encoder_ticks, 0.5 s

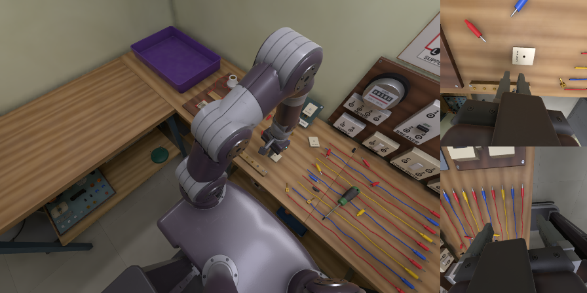R joints 40 14 19 102 0 44 42, 347 -429 172, 1 0 -100, -99 -13 -1, 94. L joints -8 23 23 116 -3 17 1, 376 149 53, 1 1 -100, -15 -99 -1, 18. Torso joints 686. Base. Camera -12 45 730, 34 34 -88, 71 -70 0
2503,2210,2263,3209,2052,2551,2530,94,1962,2313,2315,3368,2016,2239,2063,18,686,0,0,2048

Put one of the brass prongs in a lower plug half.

2504,2211,2263,3208,2053,2551,2529,94,1710,2379,2281,3262,2045,2314,2251,18,686,0,0,2048
